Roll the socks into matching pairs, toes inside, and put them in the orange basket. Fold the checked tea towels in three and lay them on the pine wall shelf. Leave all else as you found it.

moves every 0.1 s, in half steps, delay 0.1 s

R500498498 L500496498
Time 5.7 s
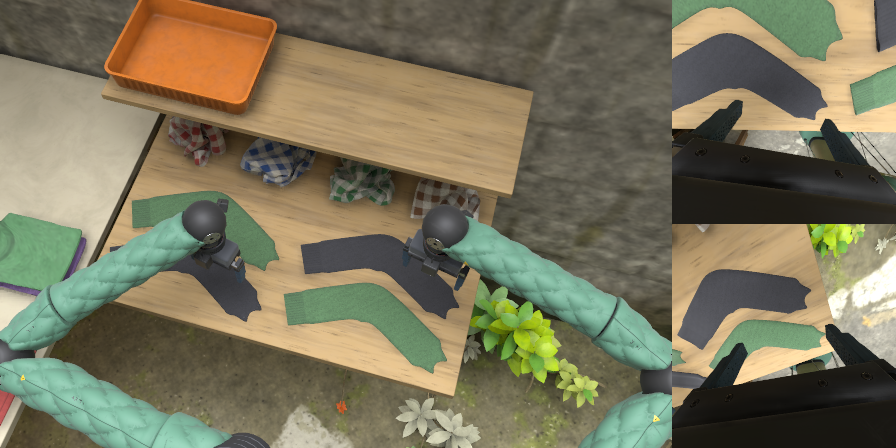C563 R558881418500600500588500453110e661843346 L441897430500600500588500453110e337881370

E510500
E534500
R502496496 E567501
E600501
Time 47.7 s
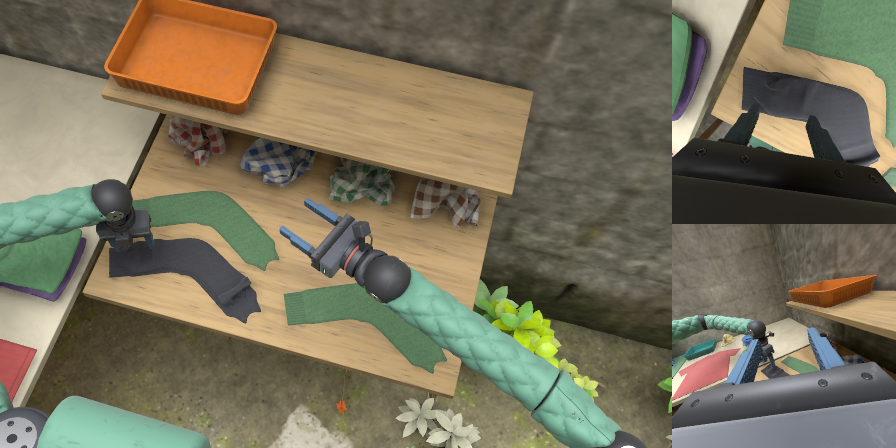C563 R486824424421500561561500579064e624833307 L390907448501600500599499511065e274839398

hold
L501496498
L511496495501504502500
L524494490501512502500
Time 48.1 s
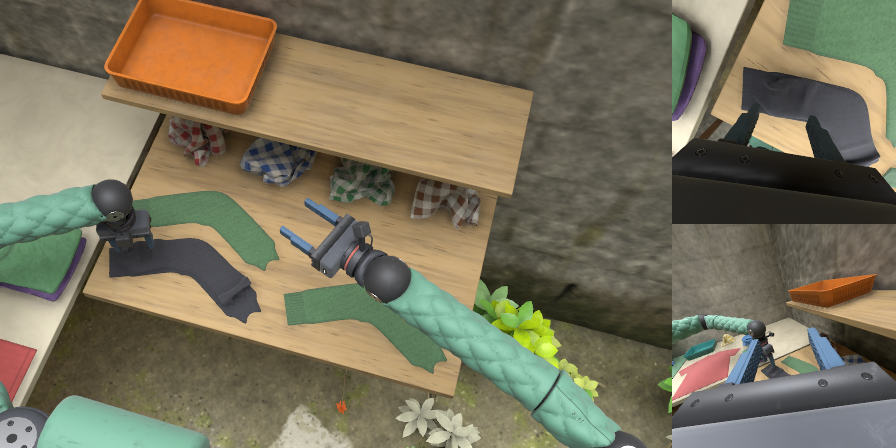C563 R486824424421500561561500579064e624833307 L390907448501600500599499511065e274839398

L543494485500522500500
L558494478500528500500
L567494473500532500500
L569494473502534499500
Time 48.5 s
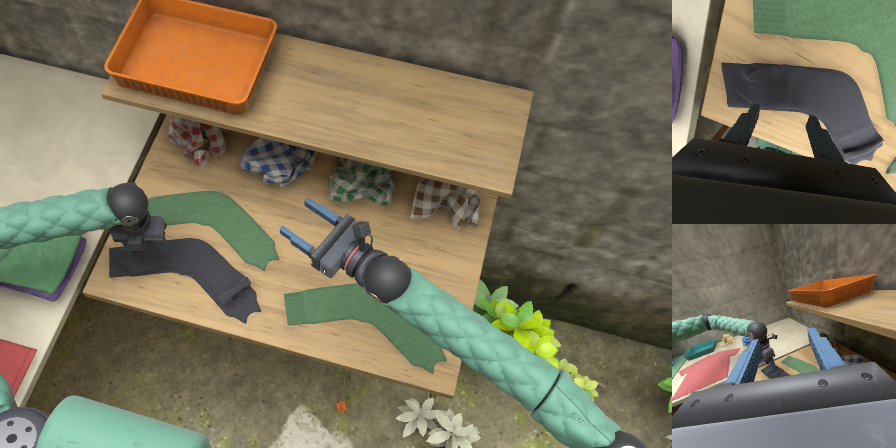C563 R486824424421500561561500579064e624833307 L400906444500600500600500494065e279841403

L570494470502534499500
L568496471500532500500
L570496470500534500500e566508551
L572496470500534500500
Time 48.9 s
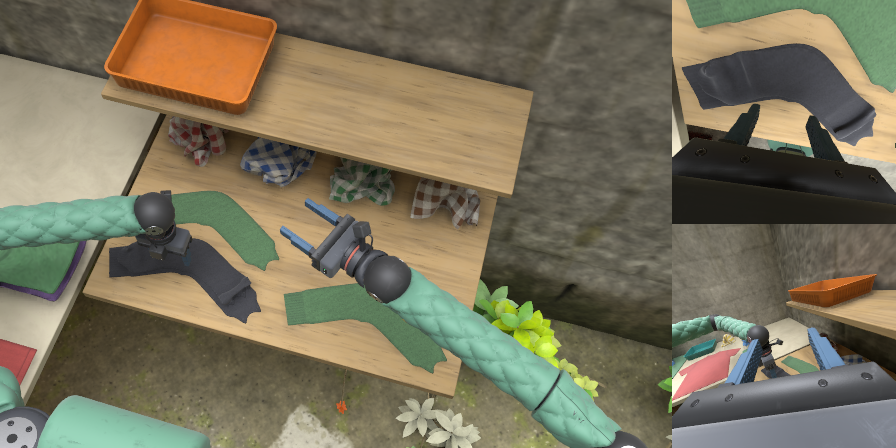C563 R486824424421500561561500579064e624833307 L414906439500600500595500470065e290844412

L574496467500534500500
L575498465500534500500
L579500463500532500500
L584504460500530500500e585518547
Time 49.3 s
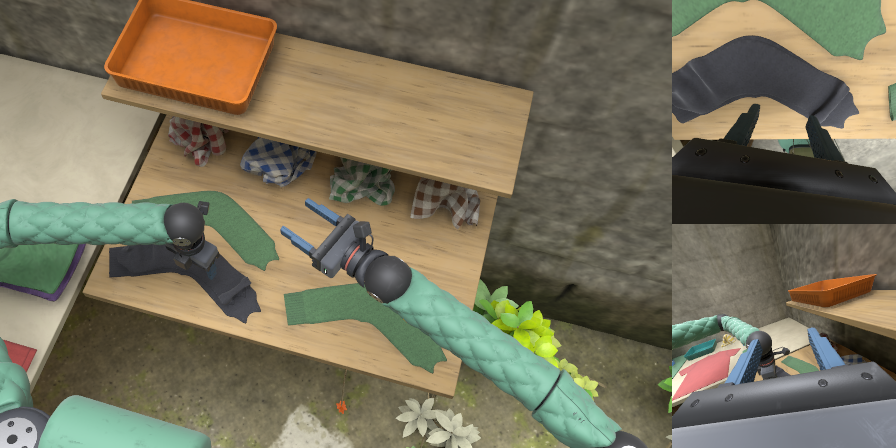C563 R487824424421500561561501579064e624833306 L431906432500600501585501447065e303845422

L587512455500528500500e596518546
L588522452500528500500e596524542
L564536464499522498500e573528526
L535548479499516498500
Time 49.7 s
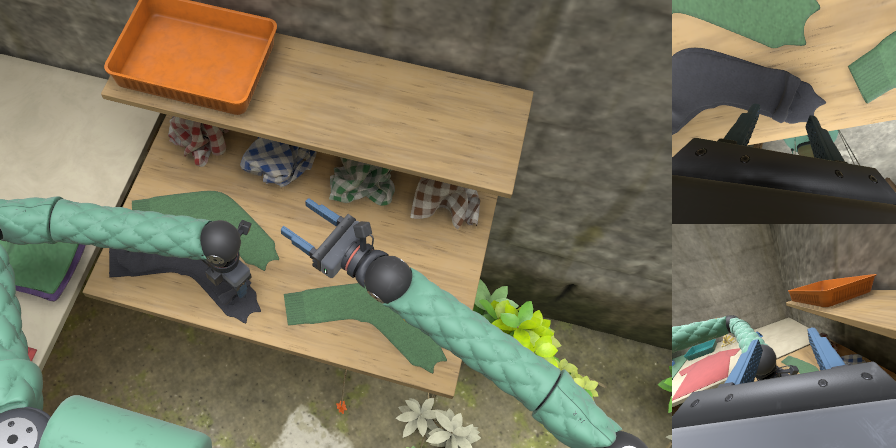C563 R487824424421500561561501579064e624833306 L449909423499600500572501431065e322849431

L510552491499510498500
L499548496
L498532499
L498512499
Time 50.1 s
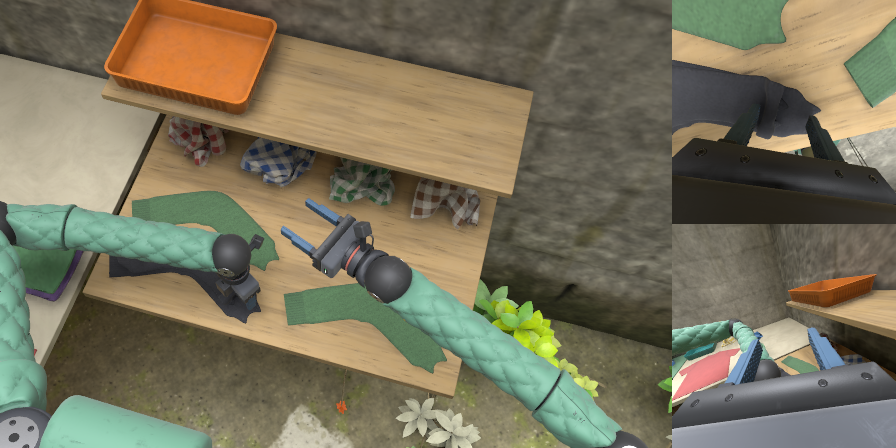C563 R487824424421500561561501579064e624833307 L452920422500600500568500427065e326855432

L500498500
hold
hold
hold
L496498499
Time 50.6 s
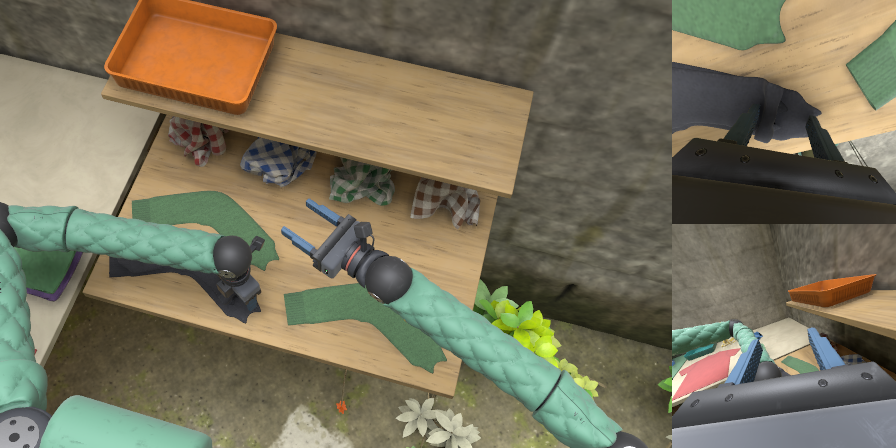C563 R487824424421500561561501579064e624833306 L452921422500600500568500427065e327856432

L494500500
L494500502
hold
hold
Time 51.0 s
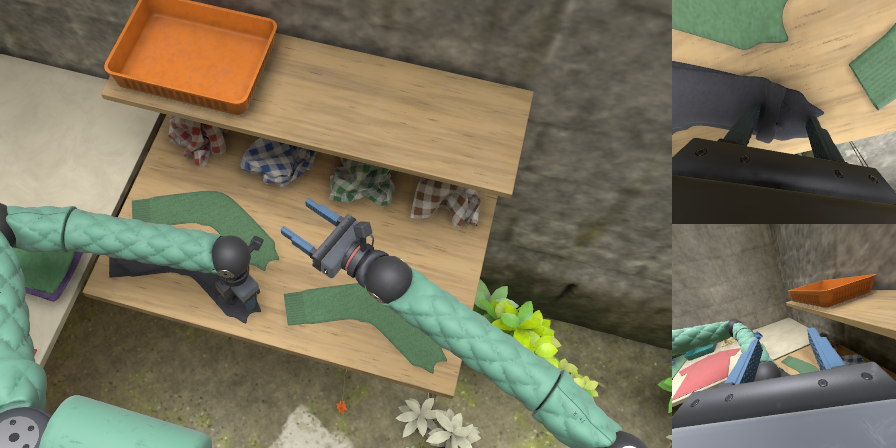C563 R487824424421500561561501579064e624833306 L451921422500600500568500427065e326856432

hold
L498498499
L498500499
L498502499
L498504499
L498504499
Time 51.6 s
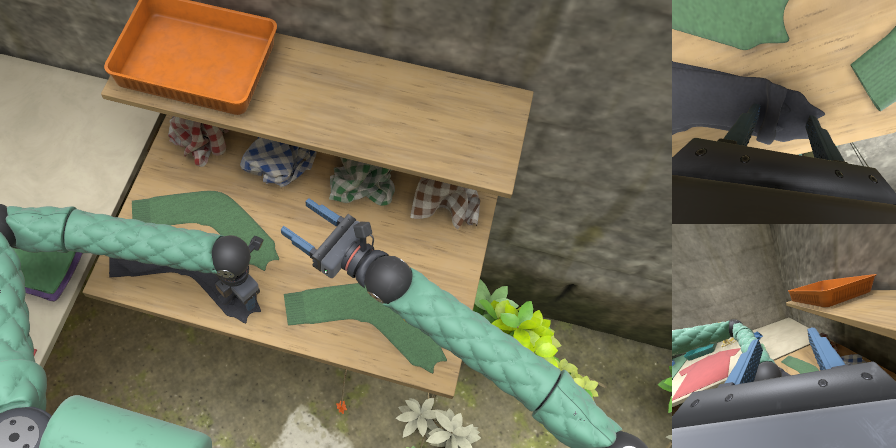C563 R487824424421500561561501579064e624833306 L451922422500600500568500427065e326856431

L498504499
L498502499
L498502499
L498504499
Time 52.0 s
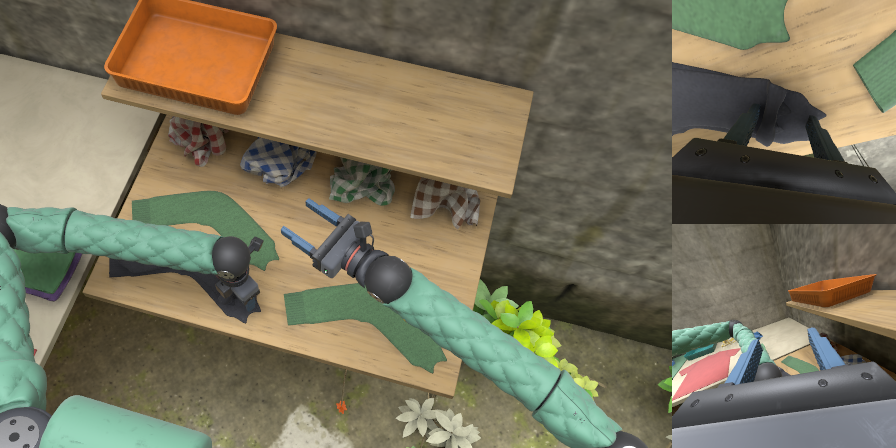C563 R487824424421500561561501579064e624833306 L451923422500600500568500427065e326857431

L498504499502500499493
L498502499
L494502502500500500484
L493502504
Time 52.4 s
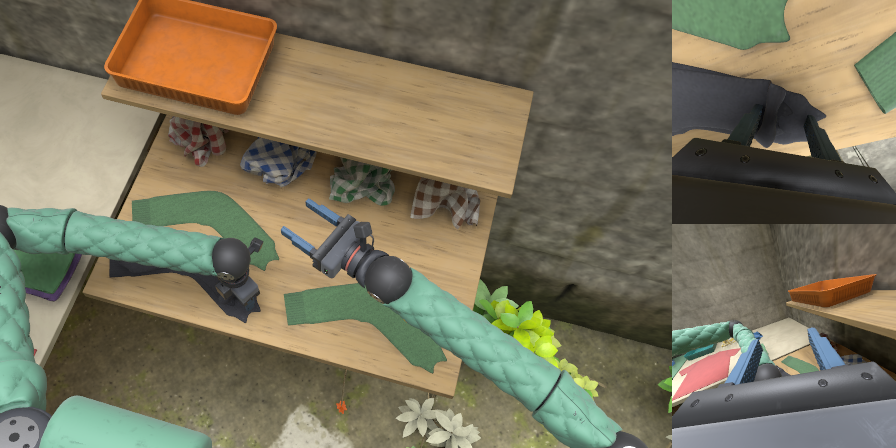C563 R487824424421500561561501579064e624833306 L451924422500600501568501427050e326857431

L493502504500500500492
L491502505
L491502505500500500492
L492502507
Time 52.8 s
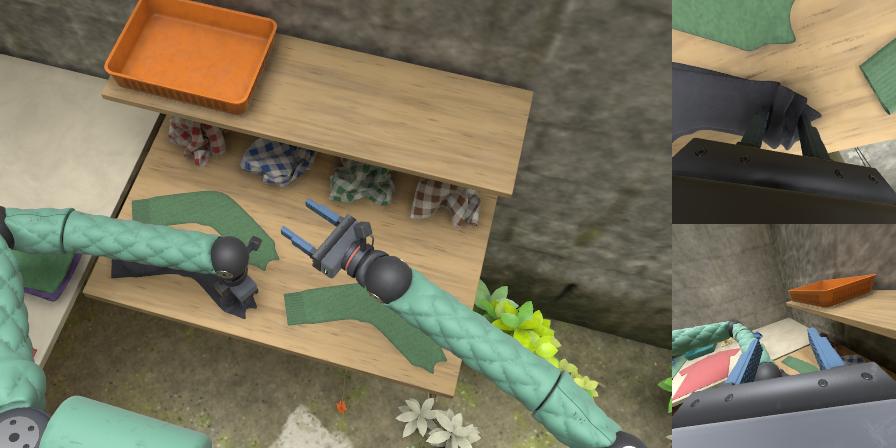C563 R487824424421500561561501579064e624833307 L450924424500600501568501427033e325857431

L491502505498500499492
L491502505
L491504505500500500492
L491502505
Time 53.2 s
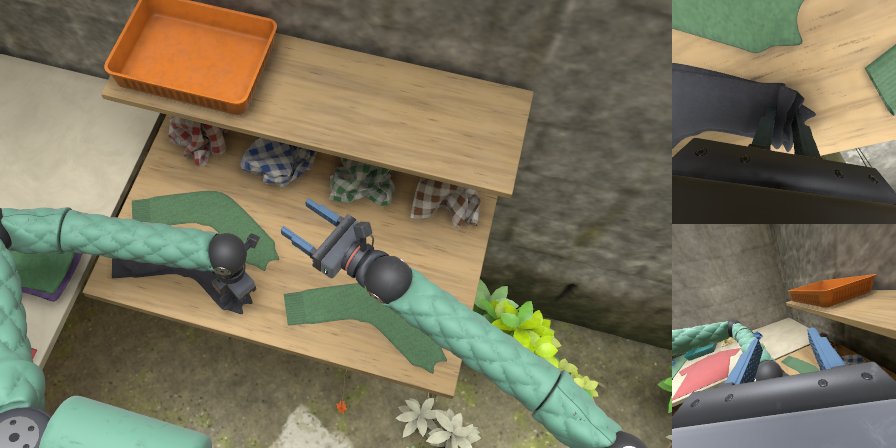C563 R487824424421500561561501579064e624833307 L449924425500600500568500426024e323856430

L491502505500500500493
L491502505
L491502505499500498495
L491504505499500498495
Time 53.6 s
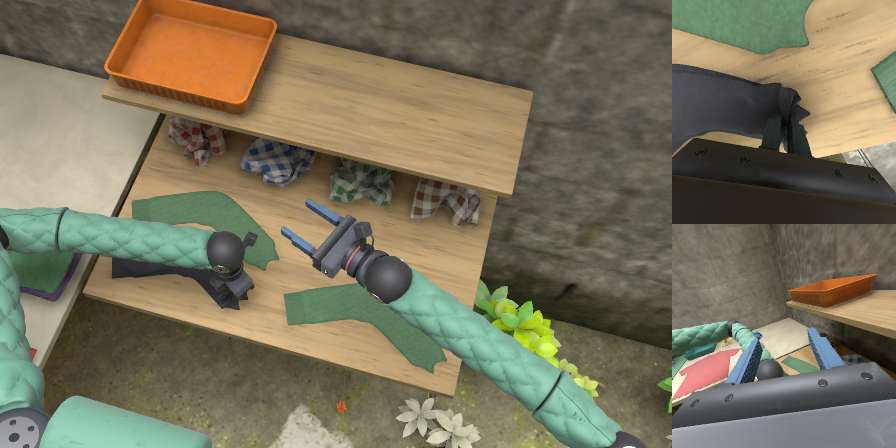C563 R487824424421500561561501579064e624833307 L447924426500600501568501426007e322856430

L491502505
L493502504
hold
hold
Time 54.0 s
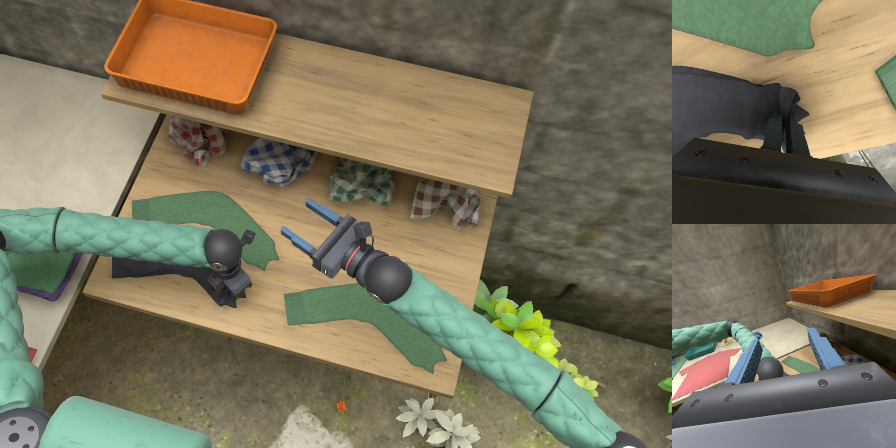C563 R487824424421500561561501579064e624833307 L447924427500600500568500426007e321856429

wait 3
L491486505500502500500
L483470512
L476450518500506500500
L471432521500508500500
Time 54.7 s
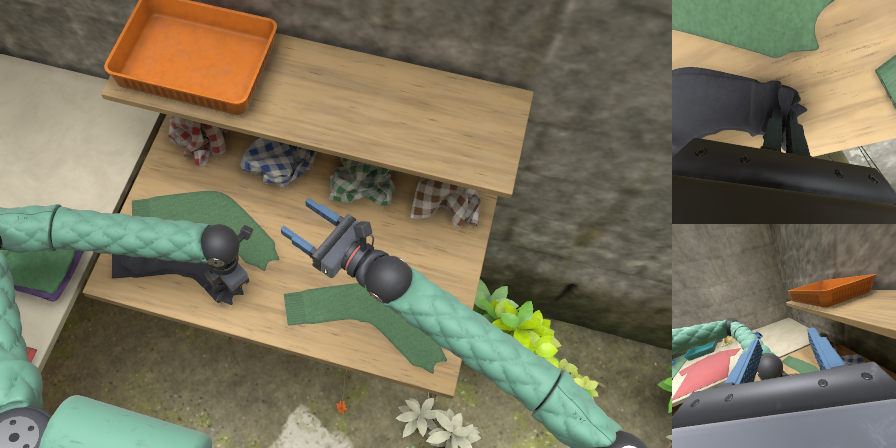C563 R487824424421500561561501579064e624833307 L445921429500600500567500426007e319854429

L469424522500510500500
L467424523500510500500
L467424521500510500500e477458494
L466422519500510500500e475456493
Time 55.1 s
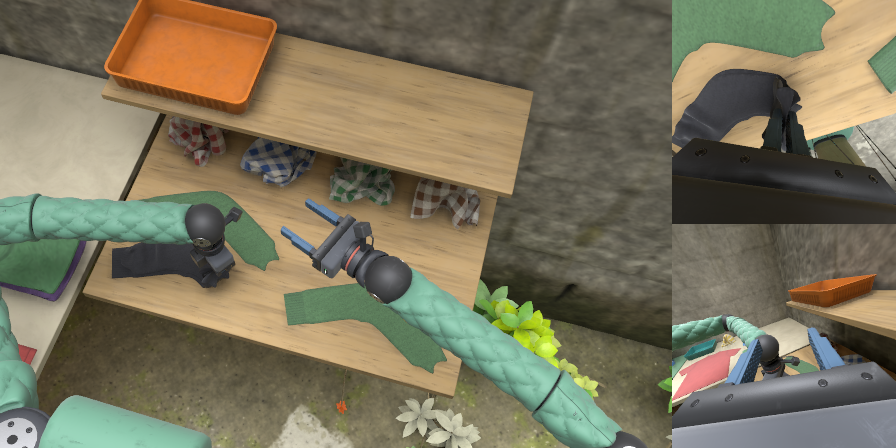C563 R487824424421500561561500579064e624833306 L438905434500600500561500421007e313847428

L463424516498514501500e474460491
L460424512498518501500
L456422513500520500500
L456422513500522500500
